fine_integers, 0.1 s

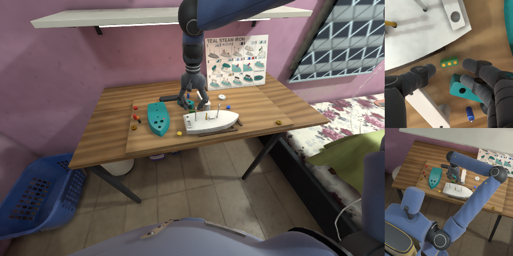R 655 23 67, 0 0 -100, 21 98 0, 43, tips 0 -33 177, 15 32 178, -15 32 178. Base. Head 3 48. Camera 135 0 479, 67 3 -75, 5 -100 0
65515,2313,6730,-3373,-31203,-57,4253,0,-3332,17680,1517,3166,17803,-1517,3175,17803,0,0,0,455,8366

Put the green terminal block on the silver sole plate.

65464,2308,5209,-3365,-31212,-55,4296,0,-3330,17702,1517,3204,17812,-1517,3157,17794,0,-13,-1,455,8356
